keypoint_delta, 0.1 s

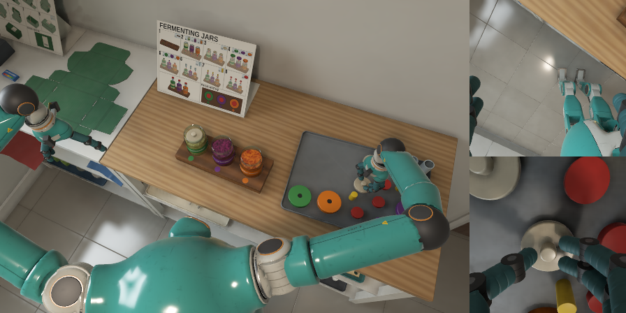R 394 1050 422, -1 100 -1, 50 0 -87, 20, tips 0 -19 144, 12 19 146, -12 18 146. L -504 747 416, 0 100 0, 99 0 12, 126, tips 0 75 145, 12 -74 147, -12 -74 147. Base. Camera 1088, -6 89 46, 100 7 0

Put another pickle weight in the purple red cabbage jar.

R500505500497500504503500496t500497501i500502502m500503501 L500500500 B500500500
